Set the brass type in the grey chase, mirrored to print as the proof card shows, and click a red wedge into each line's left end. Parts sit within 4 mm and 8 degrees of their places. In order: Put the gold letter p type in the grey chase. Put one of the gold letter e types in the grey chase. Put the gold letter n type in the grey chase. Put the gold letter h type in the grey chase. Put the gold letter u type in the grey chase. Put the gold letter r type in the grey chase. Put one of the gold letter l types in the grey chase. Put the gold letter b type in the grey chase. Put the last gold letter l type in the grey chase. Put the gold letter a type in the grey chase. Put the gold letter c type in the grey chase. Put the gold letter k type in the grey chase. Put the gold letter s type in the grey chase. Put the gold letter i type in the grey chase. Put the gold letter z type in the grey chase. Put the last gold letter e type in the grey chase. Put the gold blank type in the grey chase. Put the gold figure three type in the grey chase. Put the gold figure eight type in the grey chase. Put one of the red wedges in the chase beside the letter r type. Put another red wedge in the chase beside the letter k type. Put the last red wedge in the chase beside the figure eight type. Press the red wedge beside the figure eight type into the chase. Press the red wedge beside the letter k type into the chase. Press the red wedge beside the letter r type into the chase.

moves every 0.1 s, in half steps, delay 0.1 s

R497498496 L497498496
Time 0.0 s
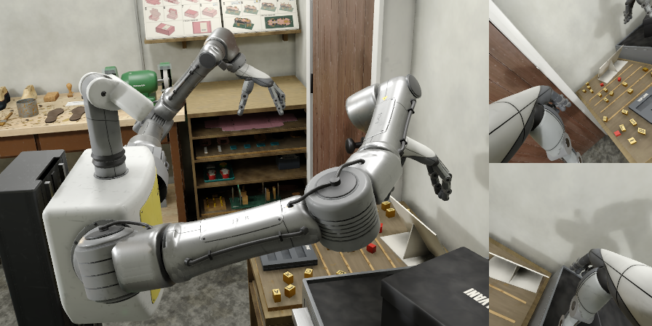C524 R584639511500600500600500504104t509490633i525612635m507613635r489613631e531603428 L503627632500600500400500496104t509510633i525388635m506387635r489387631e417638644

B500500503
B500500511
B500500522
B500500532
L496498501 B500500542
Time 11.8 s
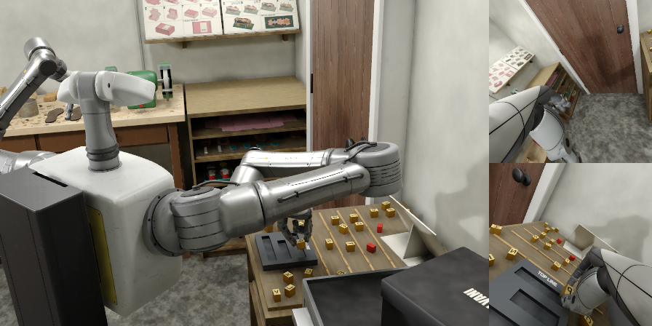C524 R526692552517598504597483514007t516535634i517567635m507548568r489546560e562621505 L365627650500600500437500422104t509510633i525388635m506387635r489387631e299638594

Rt501521493
Rt501521493
R500502498t501521493
R499514496t501521493e496498509
R499524496500502500500t501521493e491492518
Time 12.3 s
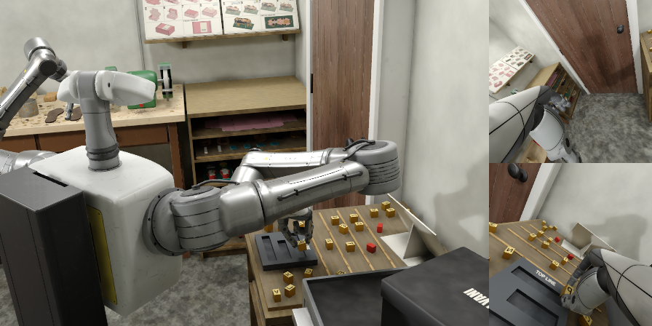C524 R526694551517598503597483514007t516535634i517567635m507548568r489546560e562621506 L365627650500600500437500422104t509510633i525388635m506387635r489387631e299638594

R499522496t501521493e491488518
R499514496t501521493e494492511
R497508496t501521493e494488511
R497502496500500502500t501521493e494482509
R501502496498500511500t501521493e502474489
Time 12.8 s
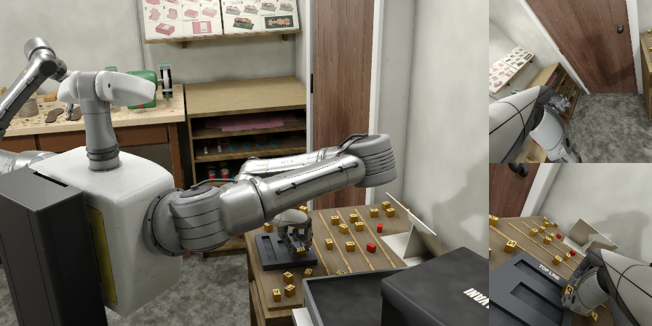C524 R525697551517599503598483513007t516535634i517567635m507548568r489546560e560617510 L365627650500600500437500422104t509510633i525388635m506387635r489387631e299638594

R507506495497500519500t501521493e509470470
R509506496498500523500t501520493i503480493e514478457
R509504496498500521500t501520493
R506502497498500513500t501520493
R504500497499500506500t501520493
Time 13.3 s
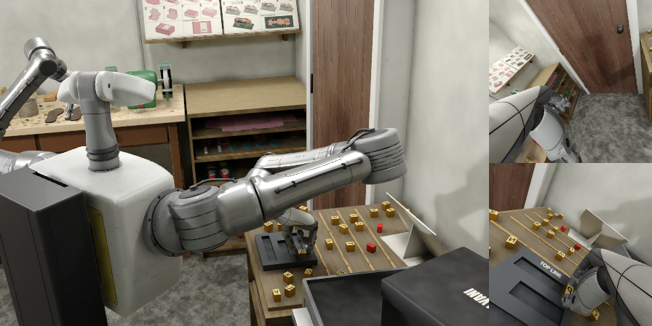C524 R526699551500600500599500514007t516535634i516568635m507548568r489546560e562613501 L365627650500600500437500422104t509510633i525388635m506387635r489387631e299638594

Rt501520493
R499500496500500500500t501521493
Rt501521493
Rt501516495i503485495
Rt500505499i501495499
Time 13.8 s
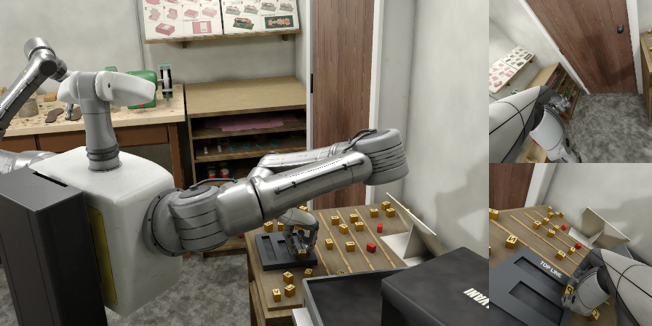C524 R526699551500600500599500514007t516535634i517568635m507548568r489546560e563613501 L365627650500600500437500422104t509510633i525388635m506387635r489387631e299638594

Rt500499500i500501500
hold
Rt500499500
R502500498i500501500
Rt500497500i500503500
hold
Rt500497500i500503500
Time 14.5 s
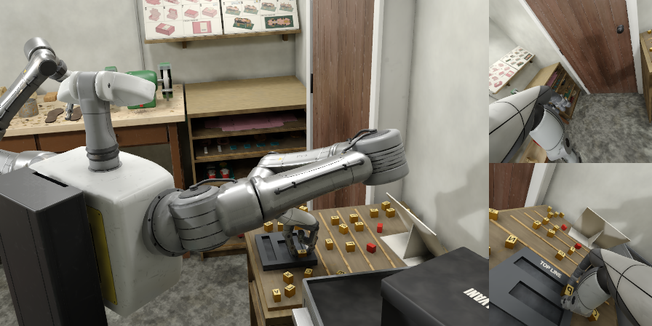C524 R526699551500600500599500514012t515532634i517571635m507548568r489546560e563613501 L365627650500600500437500422104t509510633i525388635m506387635r489387631e299638594

hold
R500498498i500502500
R499482496t500499499
R503464493500502500500t500499500m500499502r500499502
R515462483500516500500t500499500i500499500m500499506r500499505
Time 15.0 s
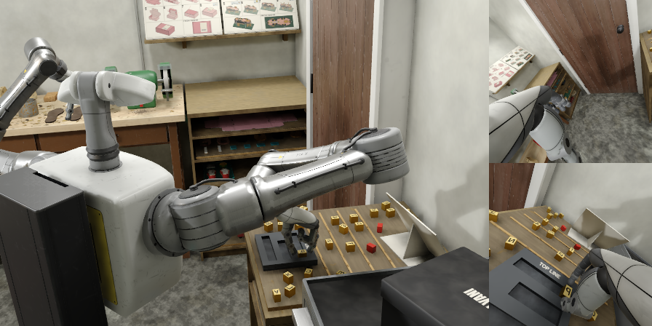C524 R527694550500600500599500511015t515529634i517574635m507548569r489546561e563610499 L365627650500600500437500422104t509510633i525388635m506387635r489387631e299638594

R530472466500532500500m500498508r500497507
R551484446500552500500m500499508r500498507
R568492428500568500500m499500506r500499506e512488443
R573500423500574500500m499501504r500500504e509482439
R568508428500572500500e508494444
